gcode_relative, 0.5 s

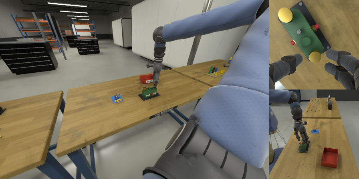R 467 -701 115, 0 -1 -100, 54 -84 1, 46, tips 0 -35 177, 15 33 178, -15 33 178. Camera 114 -73 477, 59 -62 -52, -73 -69 0

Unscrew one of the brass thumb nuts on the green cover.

G91 G1 X0.0 Y0.0 Z-2.4 A0.0 B0.0 C0.0 S45.8
